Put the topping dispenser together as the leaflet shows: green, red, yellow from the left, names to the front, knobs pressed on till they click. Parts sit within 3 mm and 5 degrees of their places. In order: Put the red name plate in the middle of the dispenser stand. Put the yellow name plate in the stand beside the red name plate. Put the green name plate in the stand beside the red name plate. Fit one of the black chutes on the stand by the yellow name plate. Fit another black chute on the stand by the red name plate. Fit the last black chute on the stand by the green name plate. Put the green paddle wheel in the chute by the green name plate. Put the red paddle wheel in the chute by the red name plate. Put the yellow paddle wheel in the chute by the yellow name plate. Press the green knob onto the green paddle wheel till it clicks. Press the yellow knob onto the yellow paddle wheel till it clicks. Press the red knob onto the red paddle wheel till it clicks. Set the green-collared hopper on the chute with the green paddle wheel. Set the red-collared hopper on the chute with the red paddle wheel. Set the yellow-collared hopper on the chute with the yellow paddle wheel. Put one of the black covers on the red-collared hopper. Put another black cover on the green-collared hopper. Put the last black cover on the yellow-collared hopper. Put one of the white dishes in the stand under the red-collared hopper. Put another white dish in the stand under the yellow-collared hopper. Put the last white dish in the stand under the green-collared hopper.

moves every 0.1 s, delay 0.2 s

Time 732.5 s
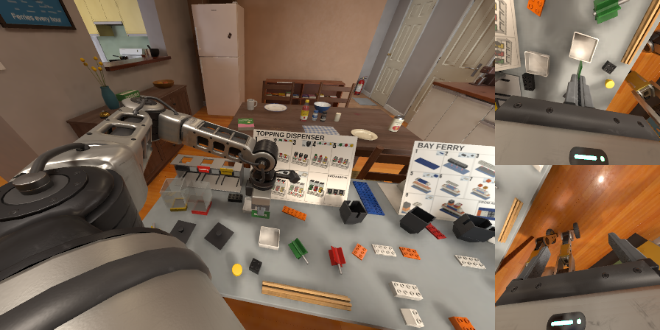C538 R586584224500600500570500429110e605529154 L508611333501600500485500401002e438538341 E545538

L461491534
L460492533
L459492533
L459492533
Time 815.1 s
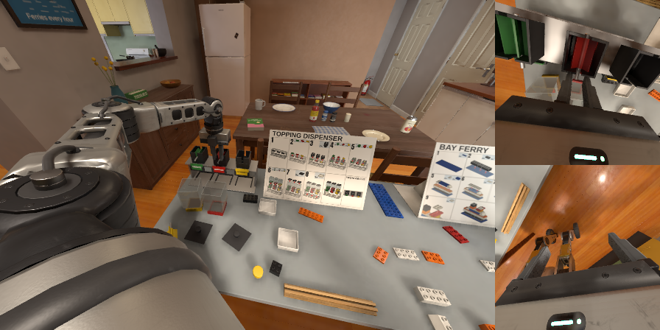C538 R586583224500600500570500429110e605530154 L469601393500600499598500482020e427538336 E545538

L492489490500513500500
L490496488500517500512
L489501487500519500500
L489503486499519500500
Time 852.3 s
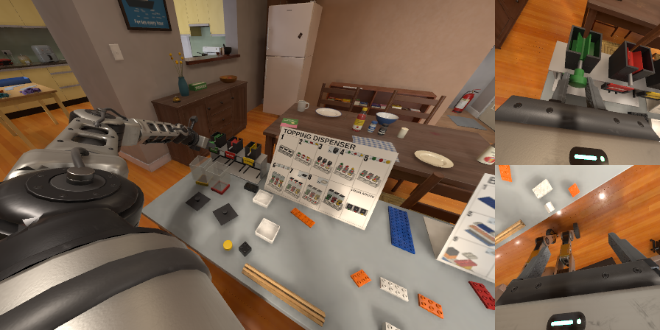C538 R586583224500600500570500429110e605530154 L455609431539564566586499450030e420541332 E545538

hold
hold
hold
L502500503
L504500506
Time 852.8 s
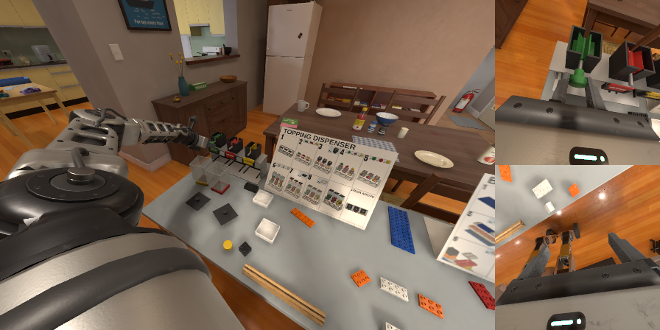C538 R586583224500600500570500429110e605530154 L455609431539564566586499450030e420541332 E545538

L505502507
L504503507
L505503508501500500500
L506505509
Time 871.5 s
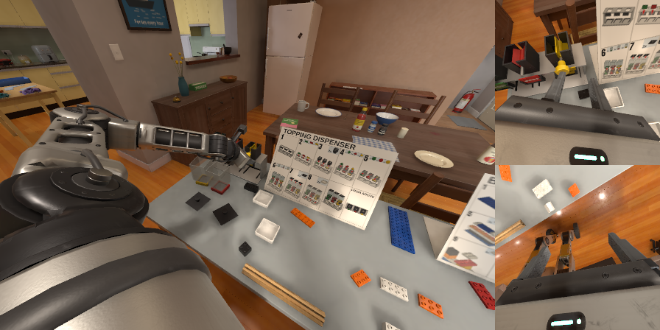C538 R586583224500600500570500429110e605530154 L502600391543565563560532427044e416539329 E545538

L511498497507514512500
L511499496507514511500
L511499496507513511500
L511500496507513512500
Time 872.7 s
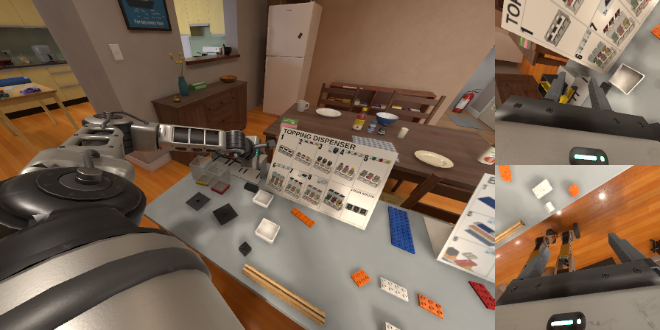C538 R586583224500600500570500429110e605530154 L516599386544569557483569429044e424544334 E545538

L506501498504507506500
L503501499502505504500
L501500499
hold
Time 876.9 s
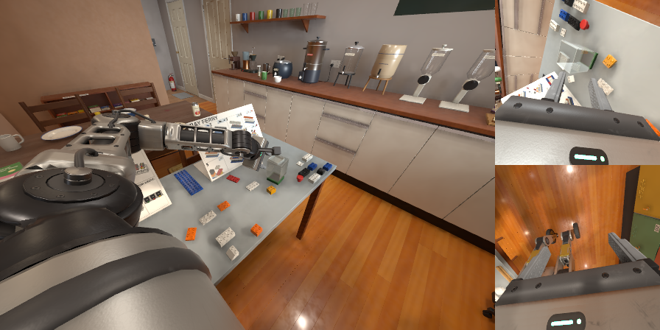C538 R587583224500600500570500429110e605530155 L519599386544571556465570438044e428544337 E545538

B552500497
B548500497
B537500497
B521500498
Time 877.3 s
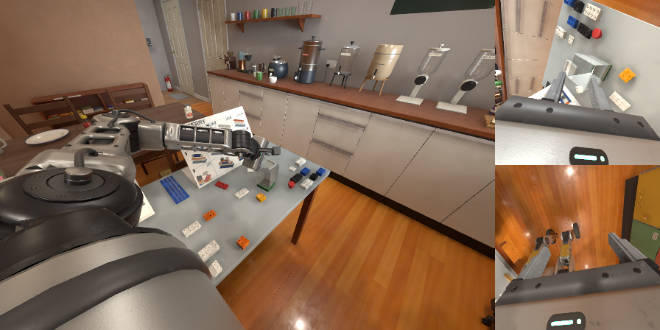C538 R586583224500600500570500429110e605530154 L519600385543571556464570438044e427544336 E545538

hold
hold
hold
hold
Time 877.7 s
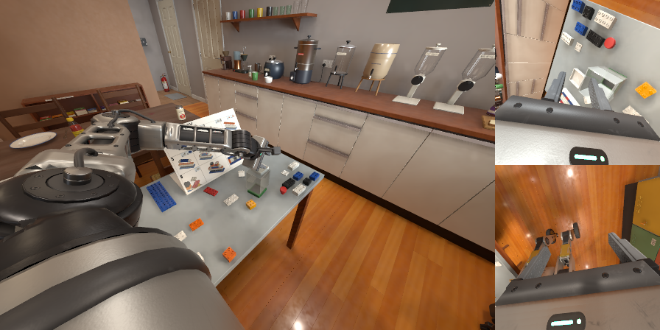C538 R586583224500600500570500429110e604530154 L519600385543571555464570438044e427544335 E545538

hold
hold
hold
L501500500501501501500
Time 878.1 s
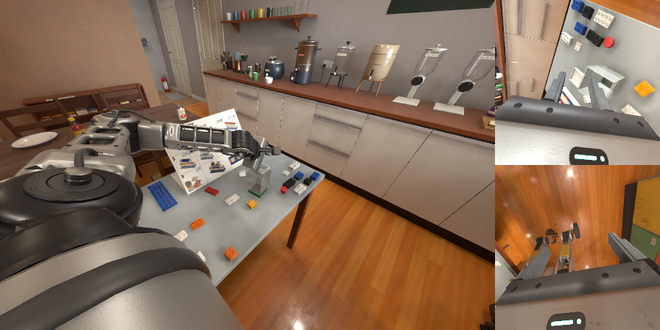C538 R586583224500600500570500429110e605530154 L519600385543571556464570438044e427544336 E545538

L503501499502503503500
L505502498503507506500
L506502498505510508500
L508502497506511510500
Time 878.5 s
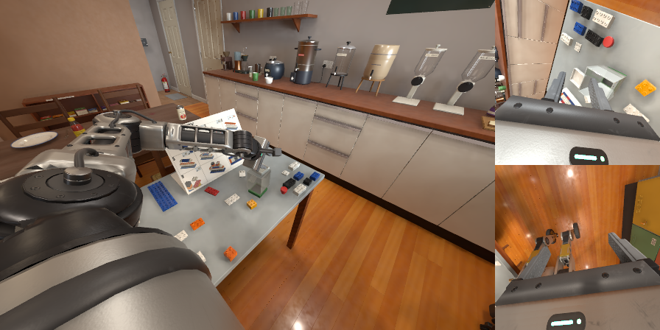C538 R586583224500600500570500429110e605530154 L520600385543571555460570441044e428544336 E545538

L509503497506512511500
L509503497507513511500
L509503497507514511500
L509503497507514511500
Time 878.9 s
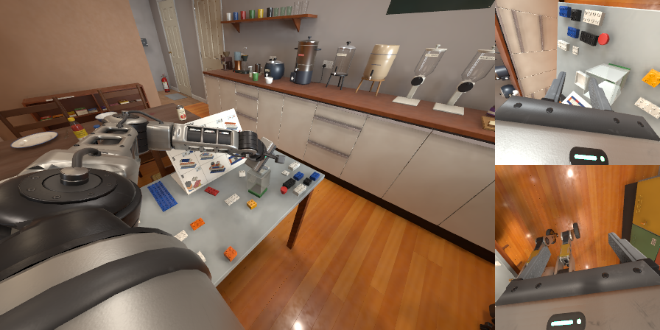C538 R586583224500600500570500429110e605530154 L523601384542573555443568454044e431545338 E545538

L509504497507513511500
L509504497507513512500
L508504498507513512500
L509504498506513511500
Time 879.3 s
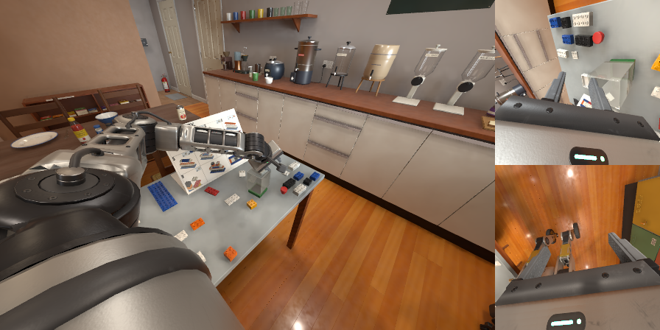C538 R586583224500600500570500429110e605530154 L527603382541574554423559477044e435546339 E545538

L509504498506513511500
L508504498507513512500
L508504498507514512500
L508506498507514511500
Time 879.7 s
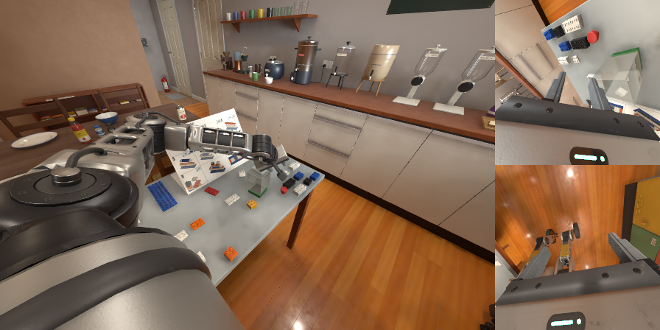C538 R586583224500600500570500429110e605530154 L531604382538575553411545499044e440547341 E545538

L508508498507513511500
L508511499507513511500
L509513499507513511500
L508517499507513511500
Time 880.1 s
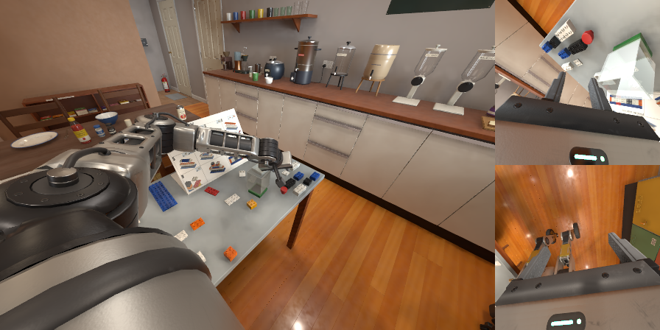C538 R586583224500600500570500429110e605530154 L535607381536576554407528523044e445547342 E545538

L509520499507513511500
L508522499506512511500e516503502
L507523500505511509500
L505526502504507506500
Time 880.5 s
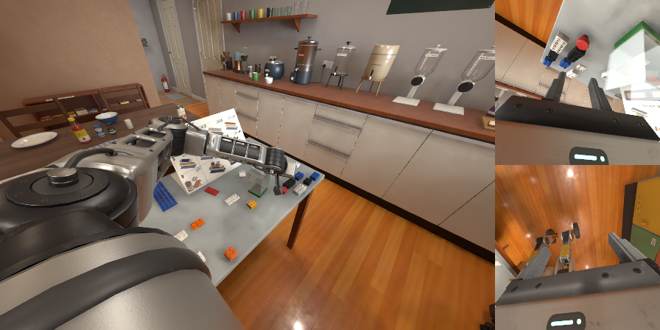C538 R586583224500600500570500429110e605530154 L538614380534576555409511541044e451550343 E545538

L503529502502503503500
L503523503
L502516504
L501508502
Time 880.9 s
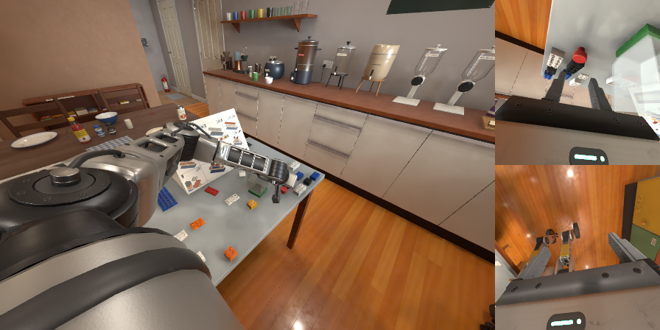C538 R586583224500600500570500429110e605530154 L540626381533576556414500551044e457553343 E545538

hold
L500500500
hold
hold
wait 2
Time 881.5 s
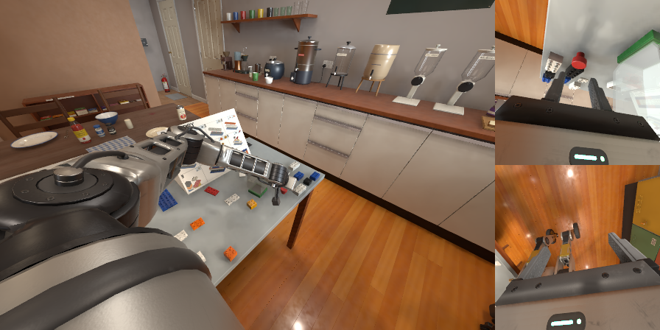C538 R586583224500600500570500429110e605530154 L541630382533576556414500551044e459555342 E545538

L501506502
L502513504
L504521505
L504525507
L504521506
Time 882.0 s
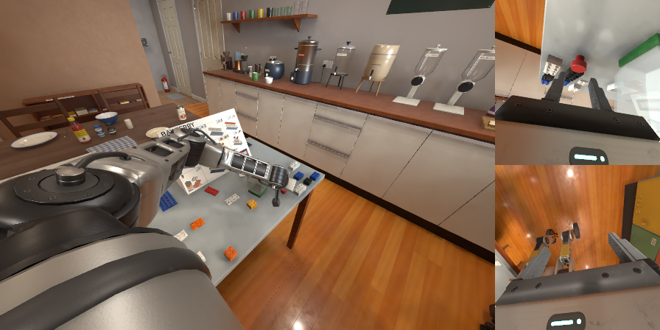C538 R586583224500600500570500429110e605530154 L541632383533576556414500551044e460556342 E545538

L502514504
L501506502
hold
L500500500
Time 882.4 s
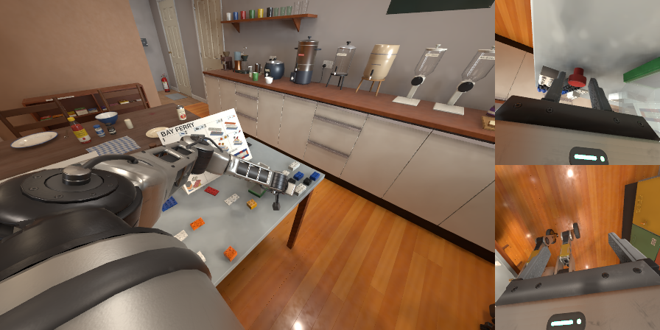C538 R586583224500600500570500429110e605530154 L543641385533576556414500551044e465561340 E545538

L500500500500501500460
L500500500500501500460
L499500500500500500469
hold
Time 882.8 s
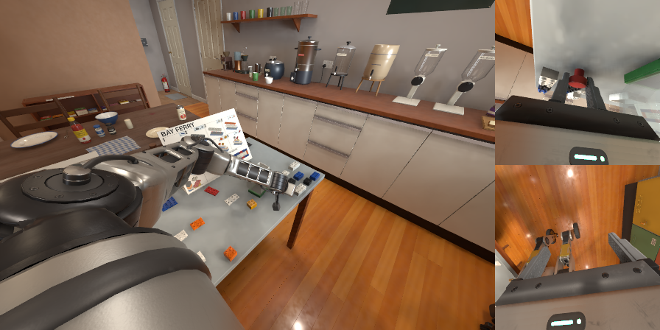C538 R586583224500600500570500429110e605530154 L543641386533576555414500552030e465561340 E545538

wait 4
L500494500
L500485500
L500472501
L501461501
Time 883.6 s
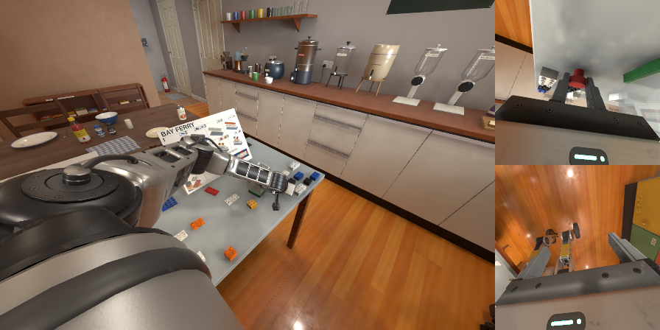C538 R586583224500600500570500429110e605530154 L543641385533576555414500552030e465561340 E545538

L500452500
L500447500
L500444501
L500445500
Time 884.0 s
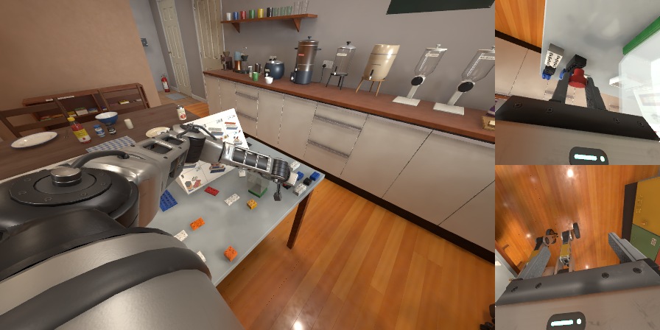C538 R586583224500600500570500429110e605530154 L543625385533576555414500552030e460553343 E545538

L500450500
L501456501
L501469501
L500481500
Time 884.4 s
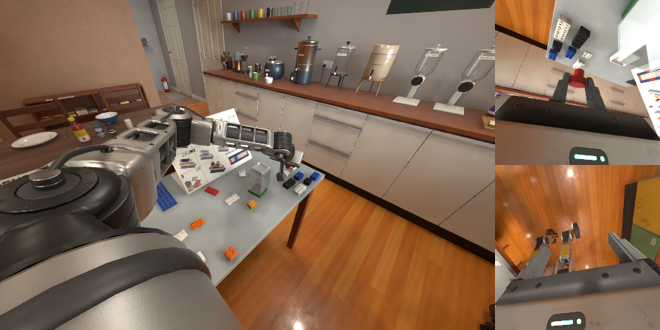C538 R586583224500600500570500429110e605530154 L543601386534576555414500552030e455543344 E545538

L500492500
hold
hold
hold
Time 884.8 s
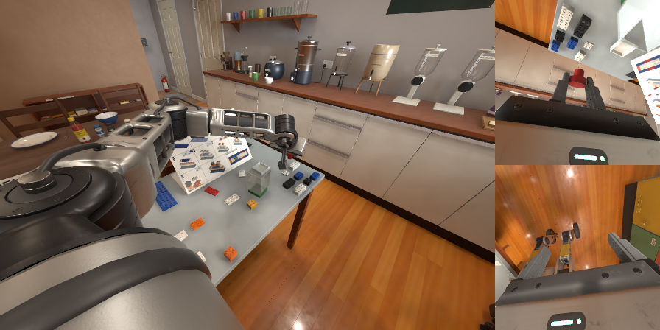C538 R586583224500600500570500429110e605530154 L543592386533576555414500552030e454540345 E545538

L500500500
B499500504
B499500511
B500500520
B501500527
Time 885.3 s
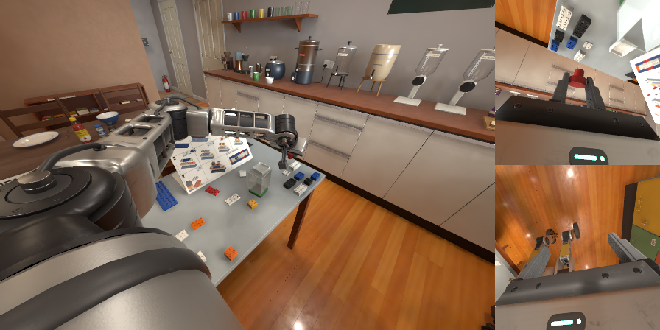C538 R586583224500600500570500429110e604530154 L543592386533576555414500551030e454540345 E545538

R500500501 L499500501 B500500535
B500500542
B500500549
B500500555
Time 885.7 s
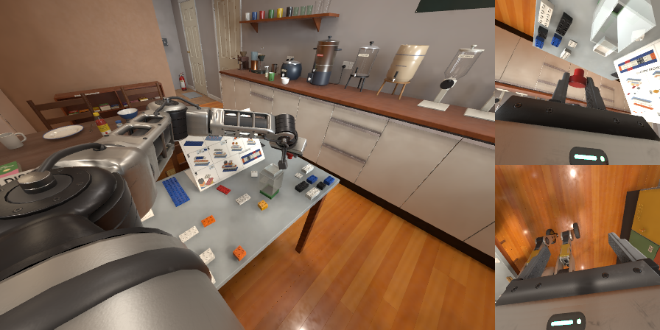C538 R586583224500600500570500429110e604530153 L543592386533576555414500551030e456540345 E545538

L500501500 B500500561
L499500500 B500500566
R500500501 B500500570
B500500574
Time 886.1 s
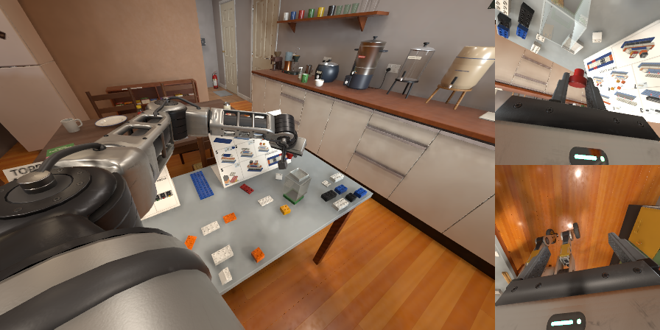C538 R586583224500600500570500429110e603530152 L543591386533576555414500551030e457540346 E545538

L500500500 B500500578
L499500500 B500500580
B500500582
B500500583
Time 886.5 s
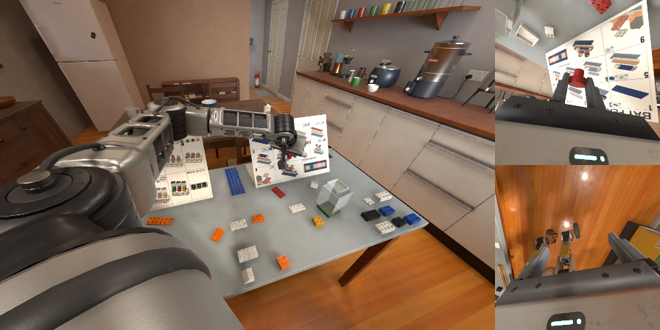C538 R586583225500600500570500429110e603530151 L542591386533576555414500552030e457540346 E545538

B500500582
B500500581
B500500580
B500500578
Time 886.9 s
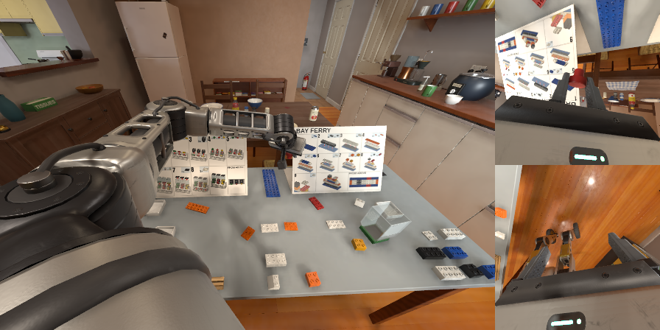C538 R586583225500600500570500429110e603530151 L542591386533576555414500552030e457540346 E545538

B500500575
B500500571
B500500567
L501500500 B500500561
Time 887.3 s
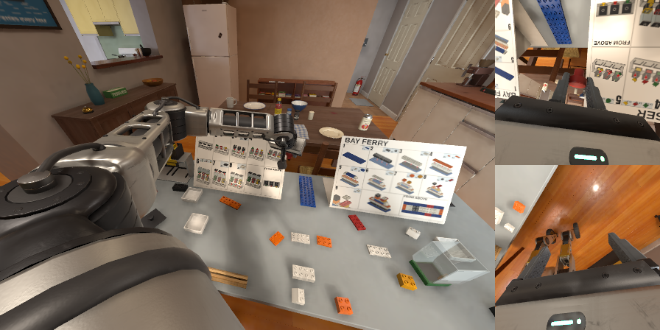C538 R586583225500600500570500429110e603530152 L542592386533576555414500552030e457540346 E545538

B500500555
B500500549
R500500499 B500500543
B500500536
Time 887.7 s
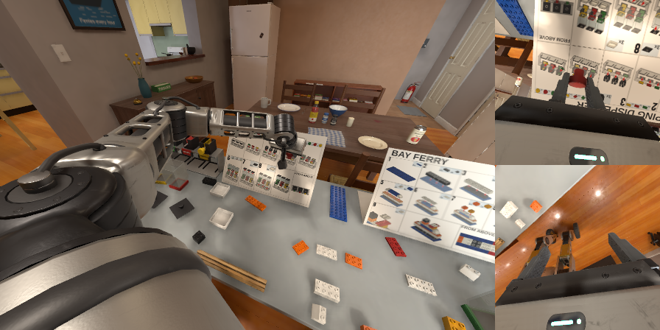C538 R586583225500600500570500429110e604530153 L543592386534576555414500552030e456540345 E545538

L501500500 B500500528
B500500520
L501500499 B500500512
R500500499 L501500499
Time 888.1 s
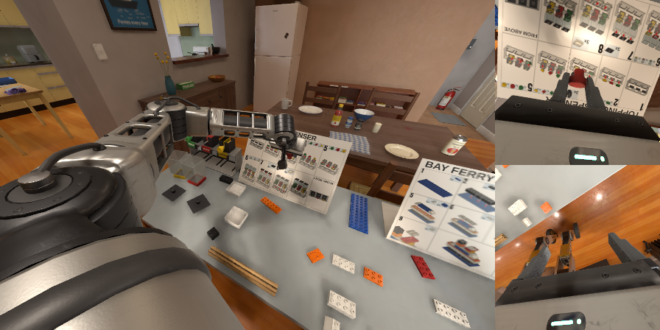C538 R586583224500600500570500429110e605530155 L543592386533576555414500552030e454540345 E545538

hold
hold
hold
hold
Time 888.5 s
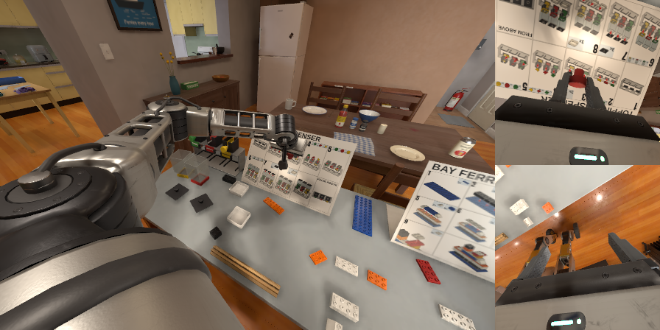C538 R586583224500600500570500429110e605530154 L543592386533576555414500552030e454540345 E545538

L498500501499498499500
L495499502499496497500
L489499504498493494500
L485499505496490492500
L482499506495488490500
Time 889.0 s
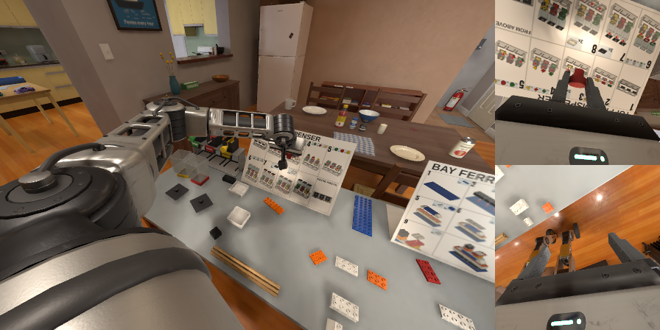C538 R586583224500600500570500429110e605530154 L541591386533576556412503548030e453540345 E545538

L480499507494487489500
L479499508494486489500
L479499508494486489500
L479499507495486489500
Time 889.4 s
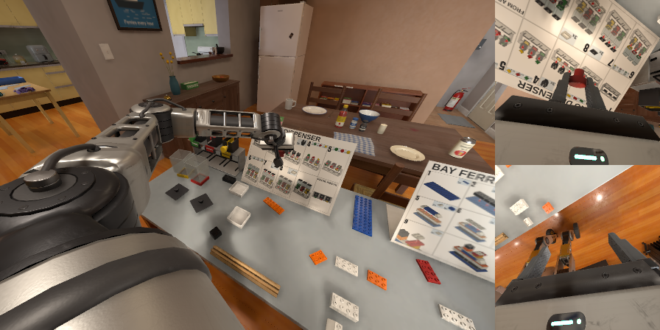C538 R586583224500600500570500429110e605530154 L534591389534575556407518532030e445540343 E545538

L479499507495486488500
L479499508494485488500
L479499508494485489500
L479500507494486489500
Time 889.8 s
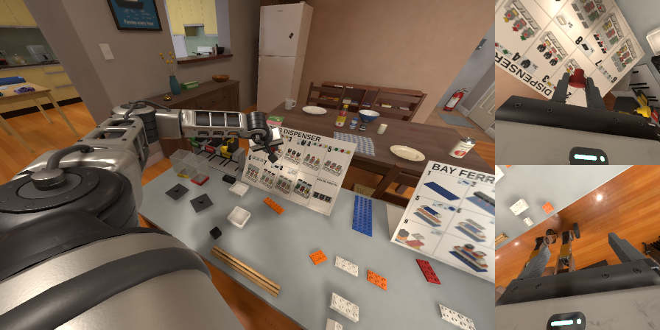C538 R586583224500600500570500429110e605530154 L524591392535574558408539507030e437540341 E545538

L479500507494486488500
L479499508494486488500
L480500508494486489500
L479500508495486489500
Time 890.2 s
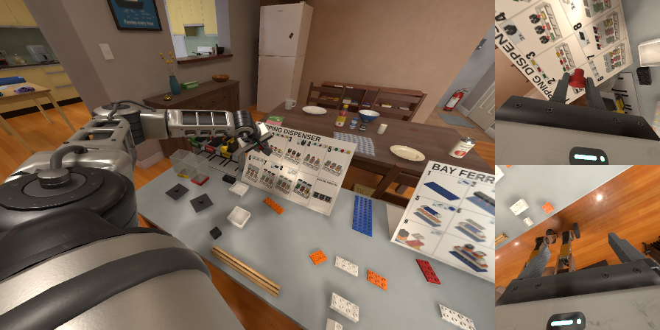C538 R586583224500600500570500429110e605530154 L516590395535573558416552486030e430540338 E545538

L479501508495486488500
L479501507494487488500
L479501507494487488500
L479501508494486488500
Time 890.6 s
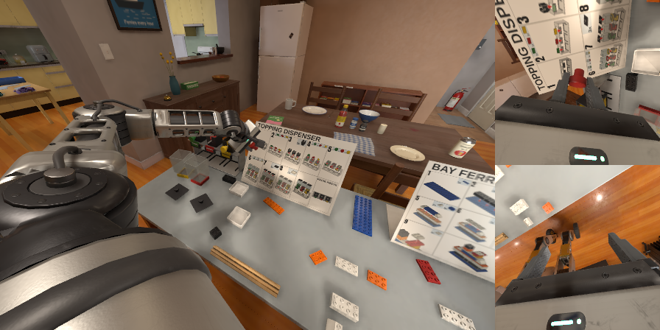C538 R586583224500600500570500429110e605530154 L506590399536572560434565462030e424539334 E545538

L479501508494486488500
L479502507494487488500
L479502507494487488500
L479502508494486488500
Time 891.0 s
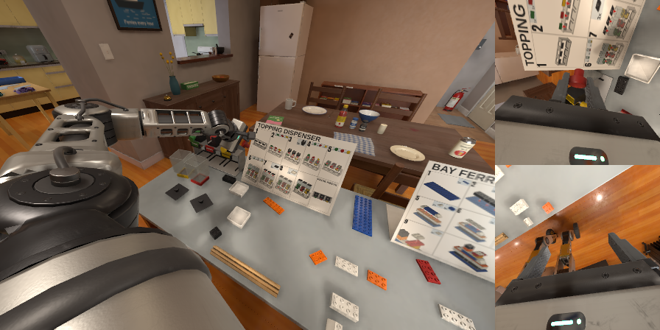C538 R586583224500600500570500429110e605530154 L497591402536571561456570444030e418537331 E545538

L479502508494487489500
L479502507494487488500
L479502507494487488500
L479503508494487488500
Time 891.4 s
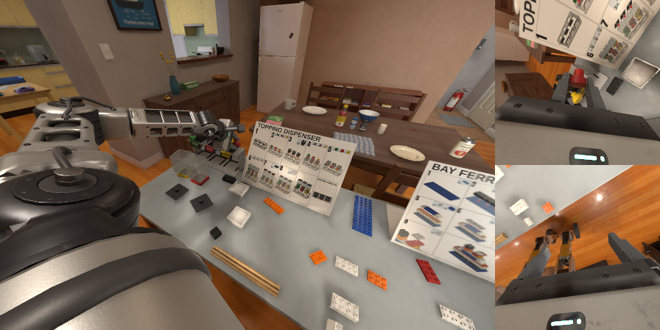C538 R586583224500600500570500429110e605530154 L488592406537570561481570431030e414535328 E545538

L479503508494487488500
L479503507494487488500
L479503507494487487500
L479504508494487487500
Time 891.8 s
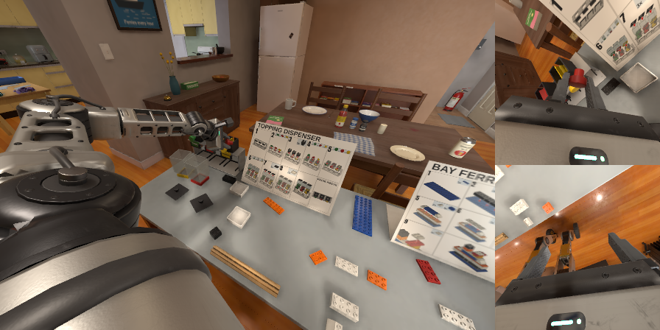C538 R586583224500600500570500429110e605530154 L478593409537569562509564424030e411533325 E545538

L479505507494487488500
L479505507494487488500
L479505508493487488500
L479505508493487487500
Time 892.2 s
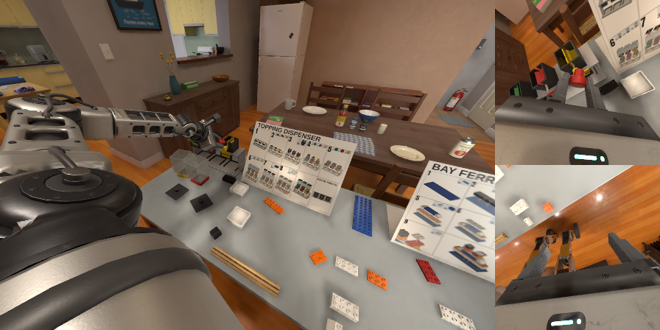C538 R586583224500600500570500429110e605530154 L470595412538567563533554423030e409532323 E545538

L479506507494487487500
L479506507494487488500
L479506507494487488500
L479507508494488487500
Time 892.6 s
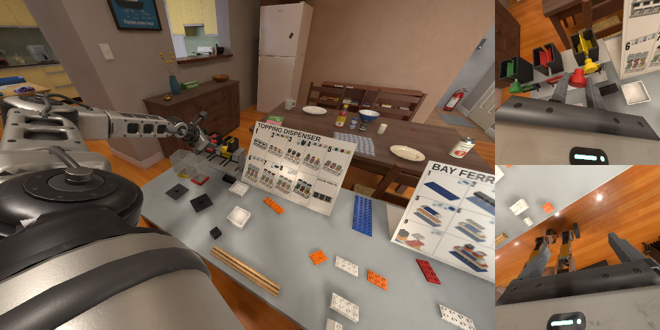C538 R586583224500600500570500429110e605530154 L460597416538566564559536428030e408532322 E545538

L478507508494488487500
L480507508494487487500
L482510509494488488500
L488515512495490490500
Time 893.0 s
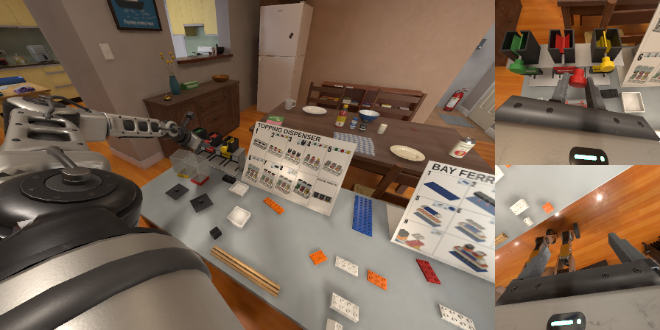C538 R586583224500600500570500429110e605530154 L451600419539565565577516439030e408532322 E545538

L494517515496492492500
L499515514
L502512510499498499500
L502507505
